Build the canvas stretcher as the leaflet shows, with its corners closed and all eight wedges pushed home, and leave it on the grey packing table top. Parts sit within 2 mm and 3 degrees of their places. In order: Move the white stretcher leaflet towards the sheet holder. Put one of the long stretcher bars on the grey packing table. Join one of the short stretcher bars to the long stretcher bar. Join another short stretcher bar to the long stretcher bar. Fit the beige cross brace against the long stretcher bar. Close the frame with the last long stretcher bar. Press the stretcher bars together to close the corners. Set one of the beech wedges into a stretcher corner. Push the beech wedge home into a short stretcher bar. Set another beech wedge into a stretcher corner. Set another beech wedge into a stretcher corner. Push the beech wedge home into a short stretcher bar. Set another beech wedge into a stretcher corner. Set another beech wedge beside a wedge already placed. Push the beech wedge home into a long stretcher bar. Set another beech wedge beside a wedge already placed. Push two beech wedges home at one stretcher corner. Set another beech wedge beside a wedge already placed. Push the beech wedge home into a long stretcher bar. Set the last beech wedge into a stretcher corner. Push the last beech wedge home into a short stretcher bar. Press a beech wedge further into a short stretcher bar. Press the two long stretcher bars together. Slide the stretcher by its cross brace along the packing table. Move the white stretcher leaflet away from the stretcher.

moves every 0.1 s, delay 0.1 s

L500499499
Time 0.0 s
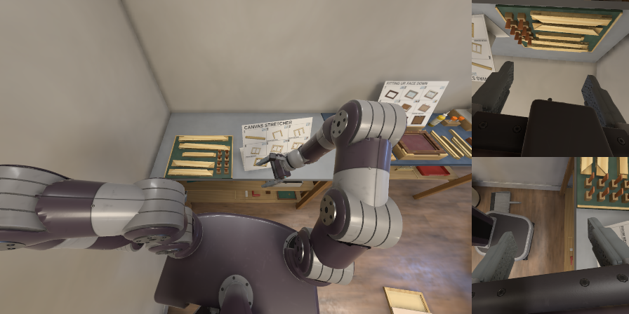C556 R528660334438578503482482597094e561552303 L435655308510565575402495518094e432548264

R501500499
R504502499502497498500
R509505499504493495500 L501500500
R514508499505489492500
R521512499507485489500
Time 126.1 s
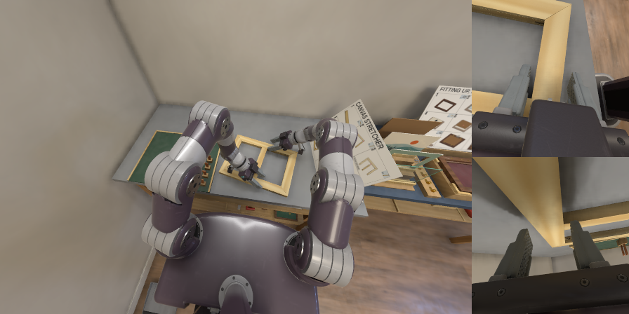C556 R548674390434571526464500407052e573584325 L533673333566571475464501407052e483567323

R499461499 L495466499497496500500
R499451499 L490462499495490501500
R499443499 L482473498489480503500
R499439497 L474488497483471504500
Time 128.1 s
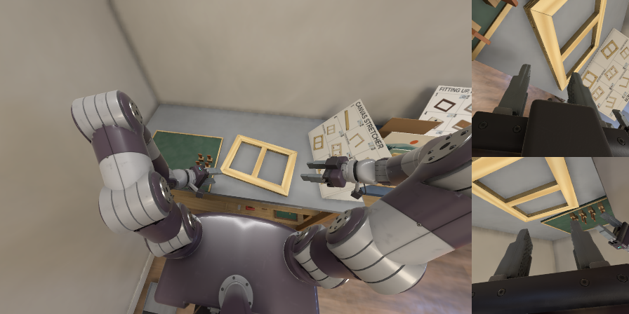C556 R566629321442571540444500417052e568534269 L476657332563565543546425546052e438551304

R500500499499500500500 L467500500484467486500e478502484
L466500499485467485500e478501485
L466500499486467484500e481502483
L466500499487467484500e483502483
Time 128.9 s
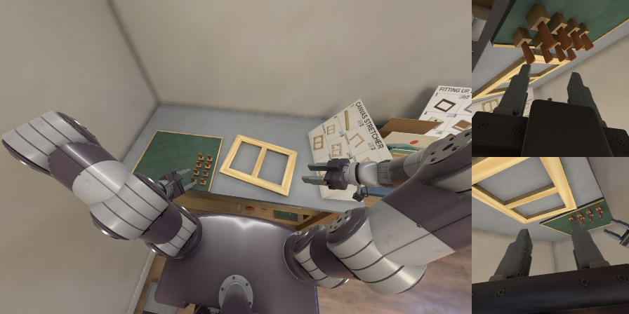C556 R566629320442571539444499417052e569534269 L447657330538563568447455571052e422552290

L465500498492467480500
L465500498493468480500
L468500498495472482500
L473500498496476485500
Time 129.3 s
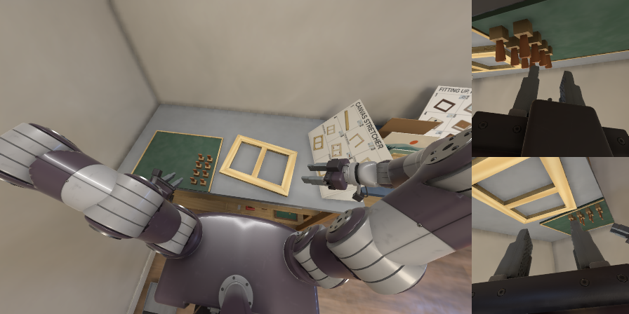C556 R566630320442571539444499417052e569534269 L432657329522561576410483540031e416553285

L480500499498481488500
L487501499499486492500
L493500499499493496500
hold
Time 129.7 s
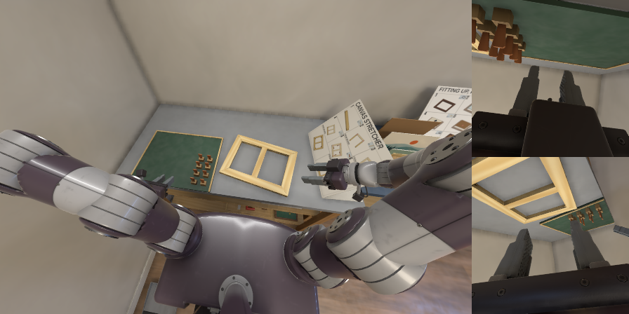C556 R566630320442571539444499417052e569534269 L424657329513561578401500516031e414553283

hold
L500500500
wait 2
R501500501 L501499500
R502500501
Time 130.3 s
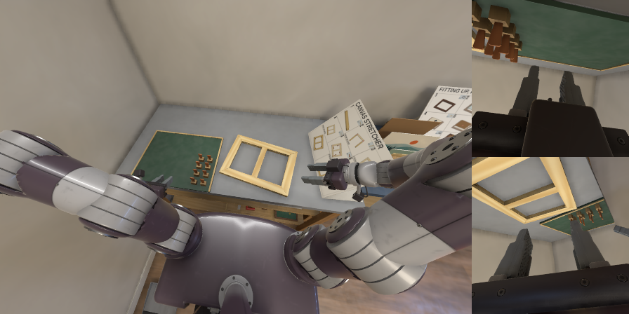C556 R566630320442571539444499417052e569534269 L424657329513561578401500516031e414553283

L501500501
hold
hold
L500499499
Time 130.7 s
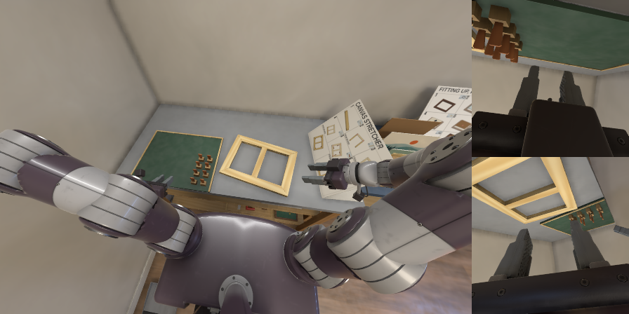C556 R567630321442571539444499417052e569534269 L424657329513561578401500516031e414554284

B500496500
B502485500
B504470501
B506457501
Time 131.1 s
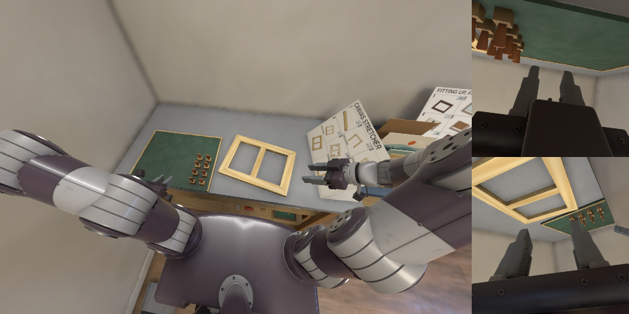C556 R568629321442572539444499417052e572534269 L425658329513561578401501516031e417553284

B507448501
B507445501
B506448501
B505456500
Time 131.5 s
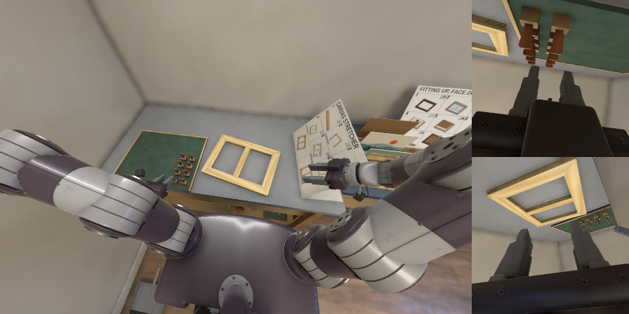C556 R566630321441571539444499417052e568534269 L423657329512561578401499516031e412553283

B504469500
B502484500
hold
hold
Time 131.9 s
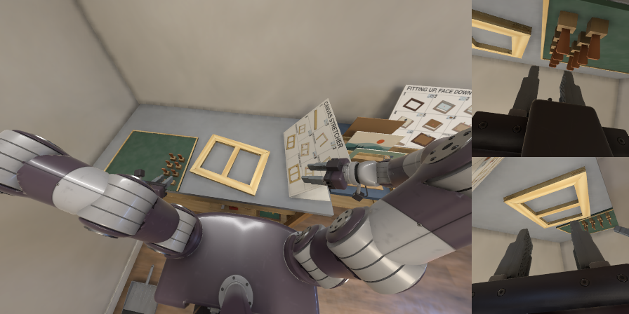C556 R566630321441571539444499417052e567534269 L423657329512561578401500516031e412554283

hold
hold
hold
hold
